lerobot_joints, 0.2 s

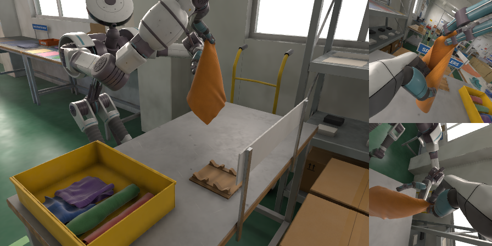R joints 119 17 -44 73 116 -99 -94, 750 65 1303, 30 53 -79, -87 49 0, 0, tips 20 49 153, 32 60 154, 6 60 153. L joints 105 57 -62 129 51 -57 115, 709 56 1157, 24 -81 -54, -96 -29 0, 30, tips 21 -33 153, 30 -83 154, 6 -83 154. Torso joints 388. Base. Camera 1429 -954 1465, -57 71 -42, 78 63 1
{"right_j1.pos": 119.0, "right_j2.pos": 16.5, "right_j3.pos": -43.7, "right_j4.pos": 73.5, "right_j5.pos": 115.6, "right_j6.pos": -99.4, "right_j7.pos": -93.5, "right_grip.pos": 0, "right_thumb_x.pos": 19.6, "right_thumb_y.pos": 48.5, "right_thumb_z.pos": 153.2, "right_index_x.pos": 31.7, "right_index_y.pos": 60.2, "right_index_z.pos": 154.2, "right_middle_x.pos": 5.9, "right_middle_y.pos": 60.2, "right_middle_z.pos": 153.3, "left_j1.pos": 105.3, "left_j2.pos": 57.0, "left_j3.pos": -61.9, "left_j4.pos": 128.5, "left_j5.pos": 50.5, "left_j6.pos": -56.7, "left_j7.pos": 114.6, "left_grip.pos": 25, "left_thumb_x.pos": 21.5, "left_thumb_y.pos": -32.9, "left_thumb_z.pos": 152.9, "left_index_x.pos": 29.6, "left_index_y.pos": -83.1, "left_index_z.pos": 154.4, "left_middle_x.pos": 6.0, "left_middle_y.pos": -82.8, "left_middle_z.pos": 154.2, "t1.pos": 387.8, "forward.pos": 0.0, "left.pos": 0.0, "turn_left.pos": 0.0}

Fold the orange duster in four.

{"right_j1.pos": 119.0, "right_j2.pos": 16.5, "right_j3.pos": -43.7, "right_j4.pos": 73.5, "right_j5.pos": 115.6, "right_j6.pos": -99.4, "right_j7.pos": -93.6, "right_grip.pos": 0, "right_thumb_x.pos": 24.6, "right_thumb_y.pos": 76.8, "right_thumb_z.pos": 140.9, "right_index_x.pos": 28.8, "right_index_y.pos": 42.3, "right_index_z.pos": 145.3, "right_middle_x.pos": 6.8, "right_middle_y.pos": 53.1, "right_middle_z.pos": 148.9, "left_j1.pos": 103.7, "left_j2.pos": 58.9, "left_j3.pos": -62.2, "left_j4.pos": 127.4, "left_j5.pos": 54.5, "left_j6.pos": -50.6, "left_j7.pos": 108.5, "left_grip.pos": 25, "left_thumb_x.pos": 21.6, "left_thumb_y.pos": -32.6, "left_thumb_z.pos": 153.0, "left_index_x.pos": 29.6, "left_index_y.pos": -82.5, "left_index_z.pos": 154.4, "left_middle_x.pos": 5.9, "left_middle_y.pos": -82.9, "left_middle_z.pos": 153.8, "t1.pos": 387.8, "forward.pos": -0.1, "left.pos": 0.0, "turn_left.pos": 0.0}
